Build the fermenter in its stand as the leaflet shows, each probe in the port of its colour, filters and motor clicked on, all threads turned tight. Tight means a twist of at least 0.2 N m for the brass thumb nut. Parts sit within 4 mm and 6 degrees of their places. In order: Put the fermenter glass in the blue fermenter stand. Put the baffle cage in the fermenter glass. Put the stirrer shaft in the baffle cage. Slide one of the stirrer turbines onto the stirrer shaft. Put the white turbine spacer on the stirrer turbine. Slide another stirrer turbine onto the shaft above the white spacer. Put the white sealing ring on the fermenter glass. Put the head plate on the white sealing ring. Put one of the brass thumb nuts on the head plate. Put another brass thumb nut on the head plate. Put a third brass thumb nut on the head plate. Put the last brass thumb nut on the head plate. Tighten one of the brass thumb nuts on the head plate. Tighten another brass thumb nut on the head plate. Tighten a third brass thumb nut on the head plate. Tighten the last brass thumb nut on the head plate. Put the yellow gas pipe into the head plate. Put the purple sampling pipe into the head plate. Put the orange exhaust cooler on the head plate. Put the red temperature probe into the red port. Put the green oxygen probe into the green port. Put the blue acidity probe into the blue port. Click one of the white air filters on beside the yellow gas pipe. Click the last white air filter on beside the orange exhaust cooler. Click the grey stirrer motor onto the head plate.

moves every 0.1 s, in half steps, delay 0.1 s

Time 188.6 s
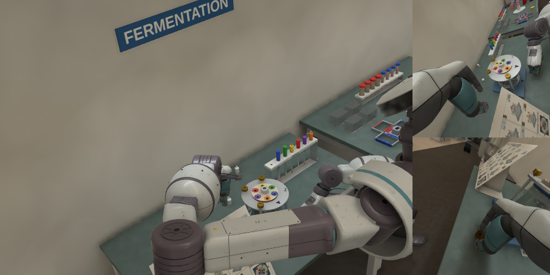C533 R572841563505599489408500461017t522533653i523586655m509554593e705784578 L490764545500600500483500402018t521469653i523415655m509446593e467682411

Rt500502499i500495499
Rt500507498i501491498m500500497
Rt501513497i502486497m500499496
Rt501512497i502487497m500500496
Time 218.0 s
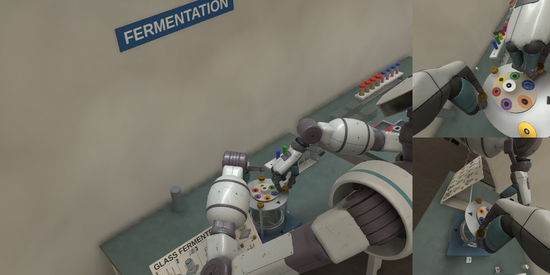C533 R550794584500600499401500486007t519539652i523578654m509554588e684771598 L509794589499600501477501403006t522461652i523421654m509446585e484764454

R500498497503594502500t506530488i505471488m500500496 L502500501500596497500t502482494i504521493m500500496
R500498497502594501500t506528490i505474490m500500496 L502500501500596497500t501488496i503516495m500500496
R500498497502598501500t506524492i504477492m500500496 L502500501500596497500t501491498i501512497m500500496
R500498497503602500500t506521493i504480493 L502498501500600497500t502492498i501511497m500499497
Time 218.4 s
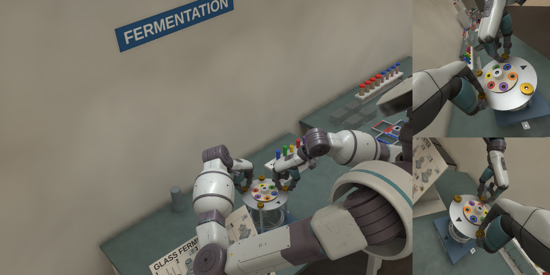C533 R550794584499600500414499551007t519538652i524578654m509554582e679783588 L509794590501600502421502438008t521462652i524421655m509446580e482758465

R498498496503574500500t503510497i501490497m500500499 L502496501498572499500t501496499i501505499m500499500
R497496498503528500500t499500500i499500500m500500502 L500494500498526499500t500499500i501500500m500500502
R498494499503472500500 L500496500497472500500i500499500
R500492497503428500500t501501500i499501500 L500500497499428502500t499499500i500499500
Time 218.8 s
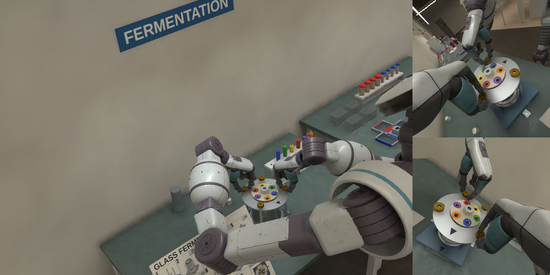C533 R549793584499600501428499570011t518535653i523579654m509554583e673788584 L509793590502600501409502458011t521464653i524420655m509445581e483756472

R500492500501406498500t501501500i500501500 L500504497499406502500t500500499i500499500
R499494502500404500500t501500500i500501500 L498504496500402500500t501501499i500498500
R498498503497404500500t500500499i500501499 L498502499502404501500t501502499e516542434
R500500503496404502500 L498502499503404502500i500498500e532560452
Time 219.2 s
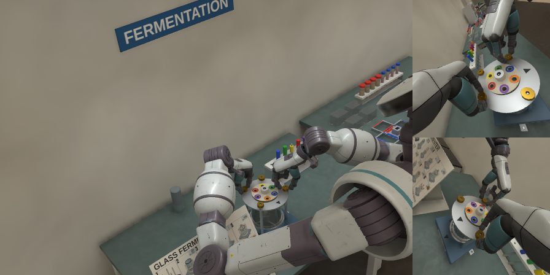C533 R549793583500600502401499511012t519535653i523581654m509554583e683775595 L509794589501600500454500411013t521465652i524417655m509445581e483762458

R499498504496404502500 L501502498503402502500t500501500i500499499
R499498504497404500500t501499500i499505501m500500504 L500500500503400502500i500500499m500500501
R496498502497402500500t502499501i499503501m499500510 L500498500503400502500t500501501i499501500m500501506
R497504500496398499500t503508499i501493499m499500506 L500494500502398501500m500501507
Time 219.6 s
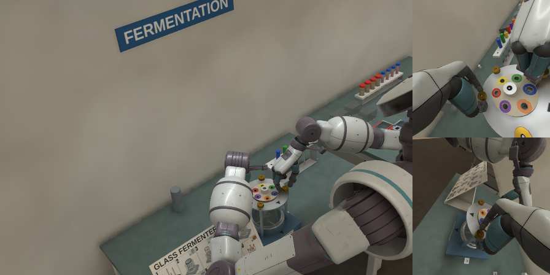C533 R549792584499600501416499446015t520534652i523585654m509554588e679765603 L509794589501600501520501402014t521466652i523417654m509446583e490772455

R497508500496406499500t501498501i500500501m500500505 L501492498502404501500i500500501m500500507
R499504502498440499500t501502500i500498500 L500492500502438504500t501501500
R498502499498476499500t500495501i500503501 L500496500m500500503
R500498497i500501500 Lm499500503
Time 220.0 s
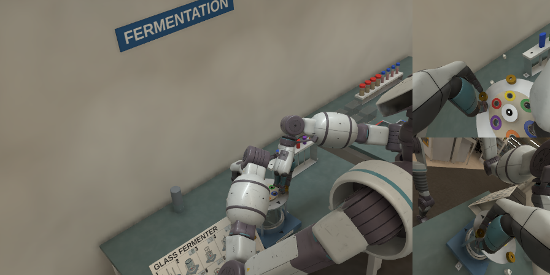C533 R549794584499600499447498415012t522535653i523582655m509554592e669763606 L509793589500600502560501420015t521467653i523417655m509446590e497779462

Rt500497500 Li499500500
hold
Rt500501500 Lt500501501i500502500
R500502503500504500500t500504500i500496500 L500502500500504500500t500498501i501505500
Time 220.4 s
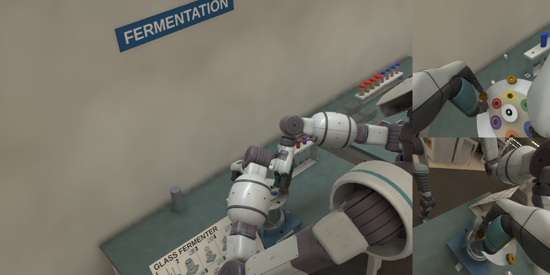C533 R549793584499600498447498415016t522533653i523583655m509554593e669763606 L509793589499600502560502420016t521468653i523417655m508446592e497779462

R502500501500512500500t500505500 L500506500500512500500t500496500
R503500500500538500500t500501500i500499500 L500506500498538499500t500498499i500503499
R503500500501572498500t501511497i502488497m500500498 L500504503498572499500t501491498i501510497m500500499
R503500500500594500500t502525492i504475491m500500496e571522477 L499500502500596500500t501484495i502519494m501500496
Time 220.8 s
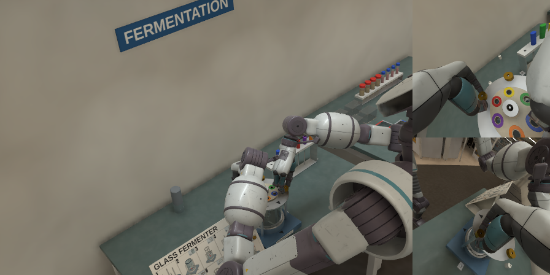C533 R549794584500600499427499432010t522537653i523580655m509554592e675764605 L509794589499600500537501407010t522464653i523420655m508446592e493775458

R503500500502600501500t504536485i506464484 L500498500501602498500t503473491i505529489
R503500500503598502500m500500496 L500498500501600496500t504465486i507537484m500500496
R501498498503596502500t506534486m500500496e526542462 L500498500501596496500t503468487m500500496
R501498498500596503500t507533487i502467486m500500496 L500496500501596496500t503470489i506534486m500500496e483468535
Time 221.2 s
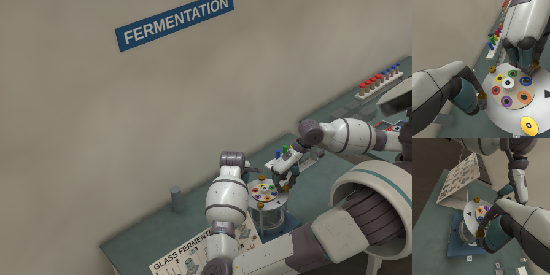C533 R550794584500600500400500494006t518540652i528578654m509554587e684771598 L509794589499600501469501405007t522461652i523421654m509446587e485765455

R501500498502598501500t509530489i501469488m500500496 L502496501500598497500t503473490i506531488m500500496
R501500498503600500500t509526491i500474490m500500496 L502498501500600497500t503479493i504526491m500500496
R500498497504602501500t510522493i498478492m500500496 L502498501498602496500t506484495i496520493m500500496
R501498496504590501500t506514496i498486495m500500499 L503494500497588498500t507491498i493511496m500500499
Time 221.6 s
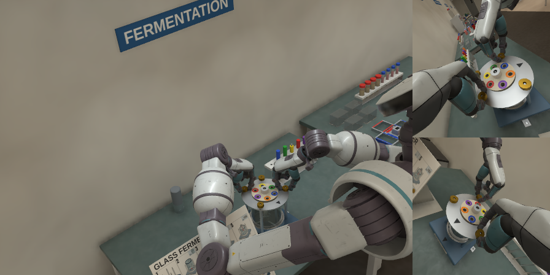C533 R550794584499600500420499559007t519539652i527578655m509554582e677783588 L509794589502600501415502447006t516462652i528423655m509446581e484760469

R500500497503548500500t499504499i501496499m500500502 L499492502498546499500t502497499i504504499m500500502
R498498499501496498500t497501500i503499500 L499492502499494502500t498498499i509501500
R498494499501444498500t498501499i503500500 L498496499499444502500
R500492500501412498500t499501499i502501500 L500500497499412502500t498499500i502501500
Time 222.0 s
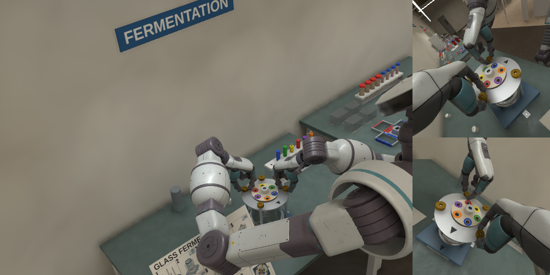C533 R550793584499600501423499563010t518536653i529579655m509554583e675785587 L509793590501600501413501451008t517463652i534422655m509446583e484759471

R502494501500402500500t499501499 L501504496500402500500t500500499i501500500
R499496504499404502500t499499500i501503500 L500504497502402501500t502504501i497496500m500500503
R499498504497404500500t500498500 L498504499502404501500t503504501i497495500
R499500504497404500500 L500502500502404501500
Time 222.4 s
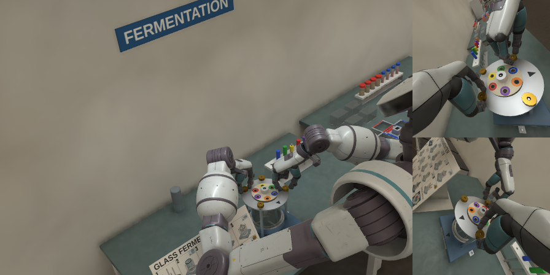C533 R550793584500600502400500501012t517536652i530582655m509554583e684772598 L509794589501600500463500407012t518465652i532419655m509446586e484764456

R499500504496404502500i499500500m500500501 L500500500503404502500i497498500m500500502
R499498502496402502500t502498500i496500500m500500505 L501500498503402502500i496499500m500500503
R499500502496400499500t503498501i495500500m500500507 L501496498503398502500t502501501i496499500m500500504
R497506500497398498500t504499501i494501500m500500508 L501494498503396502500t502500501i494500500m500500505
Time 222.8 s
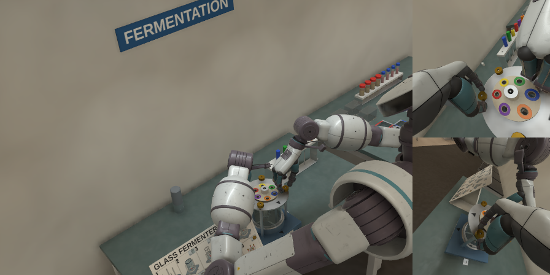C533 R550793584499600500422499438014t519533652i527583655m509554588e678764605 L509793589501600501530500405015t519467653i528417655m509446589e490772456

R496506502497430500500t502503501i496498500 L502496501500430503500t502496500i495504499
R497502500497476500500t501502500 L502502501500478503500t502492499i498509498m500500501
R502500501498532499500t501513497i501487497m500500498 L500504500500532503500t501499500i499501500m500500501
R502500497501574498500t503528491i505472490m500500496 L501504498499574502500t501497500i500501500
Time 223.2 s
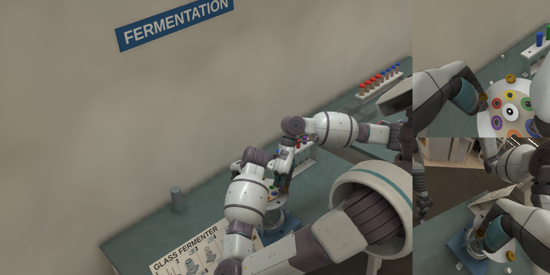C533 R549794584499600498437498422010t521537653i523580655m509554592e672763606 L509794589500600501549501413010t521464653i523420655m509446592e493775459

R504500498501594498500t505537485i507463483 L500500500500594500500t501485496i502515496m500500498
R503500500502598501500t505532488i506467486m500500496 L499498502501598498500t503473491i505528490m500501496
R503500500500596503500t507532488m500500496e546534467 L499500502502596497500t502475491i505528490
R504498498500594503500t509530489i505469488m500500496 L502498501501596496500t502478493i504525492m500500496
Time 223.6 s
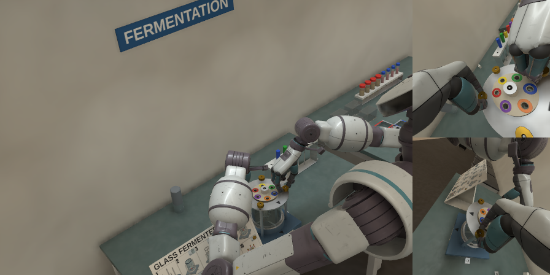C533 R549794584500600500402500478006t517540652i524578654m509554587e684767601 L509794589499600501485501401006t522461653i524421655m509447589e485765454

R504498495502594501500t509527491i504473490m500500496 L502498501500596497500t502481494i503521493m500500496
R502500497502596501500t509524492i504477492m500500496 L502498501500596497500t502484495i503519494m500500496
R501500496502596501500t508519494i503481494m500500496 L502498501500594497500t502487497i502515496m500500496
R501500496503598500500t507515496i502485496m500500496 L502498501500598497500t502490498i502512497m500500496
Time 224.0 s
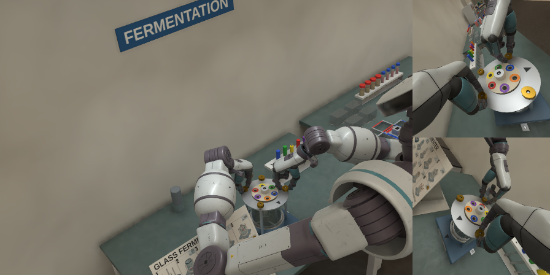C533 R550794584499600499410499543007t519539652i524578654m509554582e682778593 L509794589501600501427501432007t521461653i523421655m509446584e482759463

R499500494503592500500t504510498i501491498m500500498 L503496502498592499500t501493498i501508498m500500498
Rt500503499i500497499m500500501 L502494501t501497499i501502499m500500501
R496498495504502498500t499501500i500500499m500500502 L501492498498500499500t500499500i500499500m500500503
R498494496504448498500t500501500i500501500m500500502 L500496497497446500500t500499499
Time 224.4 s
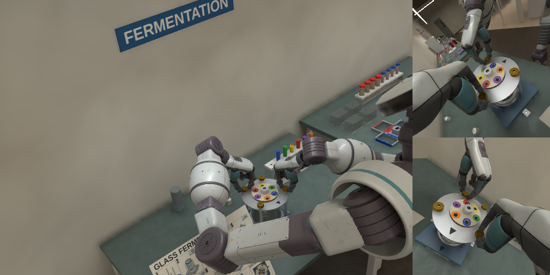C533 R550794584499600501432499573009t518537653i523579654m509554581e673785587 L509794590502600501407502463009t521463653i524420655m509447584e483756474

R498492499501414498500t501501500 L500502497499414502500t500499499i500499500
R500492503499402502500t501500499i500501500m500500501 L500504497500402500500t500500499i500499500
R500496503497404500500t500499499i500502499 L500504497502402501500t500502500i499498500e503530424
R500498503496404502500t500499499 L498502499502404501500i499497500e526554444
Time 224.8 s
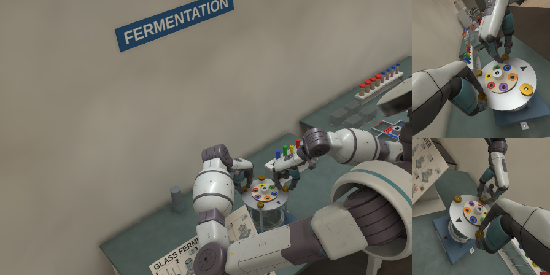C533 R550793584500600502402499519012t519536652i523582654m509554582e683773596 L509794589501600500447500415011t521464652i523418655m509446585e482760459

R498500503496404502500 L500502497503404502500e535562461
R498500503496404502500t501498500m500500502 L501502498503402502500t500502500i500499500m500500501
R499498502497404500500t502498501i500500501m500500506 L500498500503402502500i500501500m500500503
R498500503497400500500t502498501m500500507 L500496500503400502500m500500506
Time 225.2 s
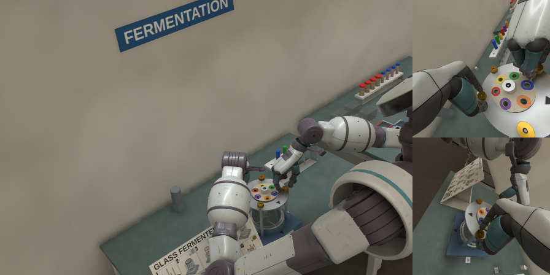C533 R550793584499600501411499454014t520534652i523583654m509554585e681763604 L509794589501600501511501401014t520466653i523416655m509447586e489772455

R497506500497398498500t502498501i499503501m499500508 L501494498500396503500t501501501m499499506
R497506500497426498500t501502500i500499500 L501496498500424503500t501497501i500504500m499499505
R497502500497472500500t500504500i500496500 L499500502502472504500i500501500
R500500500498526499500t500504500 L500504500499526504500t501494499i501508499m500499500
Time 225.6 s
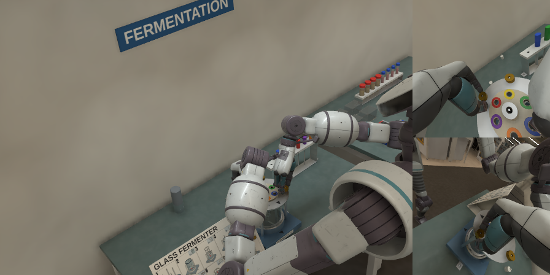C533 R549794584499600499443498418013t521534653i523582655m508554593e671761607 L509793589500600502557501418012t521465654i523418655m508446593e497779461

R504500498501570498500t501500500i500499500 L501504498499570502500t502481494i503520494m500500497
R504500498500594500500t502511498i502489497m500500498 L500498500500594500500t502476492i504526492m500501496
R503500500500598503500t503525492i504475491m500500496e566526473 L497498500501598498500t502479493i504524492m500500496
R501500498500596503500t504537484i507463483 L499498502501596498500t501481494m500500496
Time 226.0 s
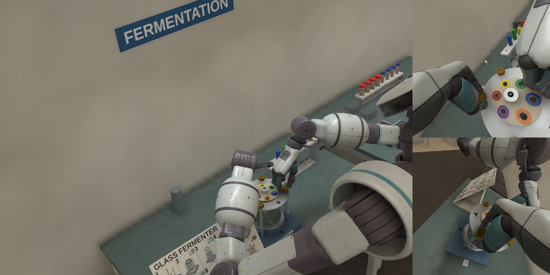C533 R550794584500600499408499461008t521538653i524579654m508554591e682764604 L509794589499600501504501400007t522461652i523420655m508446589e488770454

R501500498502594501500t505535485i507465484m500500496 L499498502500596497500t501482495i504522493m500500496
R501498498502596501500t505535486i507465485m500500496 L500498500500596497500t501484495i503519494m500500496
R500498500503598502500t505534487i506466486m500500496 L502498501501598496500t501486496i503517495m500500496
R500498500503600502500t505531488i506469488m500500496 L502498501498600496500t501489497i502515496m500500496
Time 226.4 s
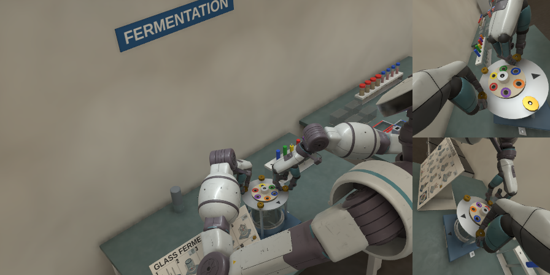C533 R550794584499600499404499527007t520539652i524578654m508554586e684773597 L509794589500600502440501420007t521461653i523420655m508446584e484762460

R500498500503600500500t505528490i505473490m500500496 L502496501498602496500t501491498i502513497m500500496
R498498499503592500500t504518495i501483495m500500498 L502496501498592499500t501494499i501509498m500500498
R498498499t502505499i500495499m500500501 L502494501t501498499i501502499m500500501
R500498497503502500500t501500500i499501500m500500503 L500492500498500499500t500499500i500499500m500500503
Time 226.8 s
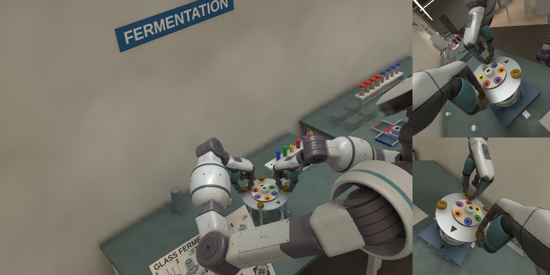C533 R550794584498600500434499575008t518537653i525578654m508554583e673784588 L509794590502600501406502466009t521463653i523421655m508446581e484757475

R500494500503450500500 L500498497499448502500t500499499i500498500
R500492500501416498500t501501500i499501500 L500502497499414502500
R500492503500402500500t501500499i500501499 L500504497500402500500t501500500i500499500
R500496503499402502500t500499499i500502499 L498502499502402501500t500502500i499498500
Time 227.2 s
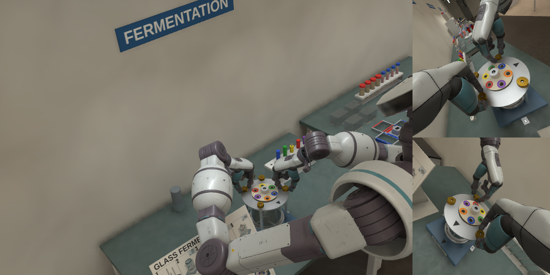C533 R550793584499600502406499535011t520536653i525581655m508554585e682775595 L509793589501600500433501426011t521463653i523418655m508446583e483761463

R500500503497404500500 L498502499502402501500i499497500
R498500503497406500500 L500500500503404502500e517536455
R498498503497406500500t502498501i498502501m500500508 L501500498504404501500t500501500i500500499m500500503
R499498502496404499500t502503500i498499500m500500507 L503500500503404502500t500501500
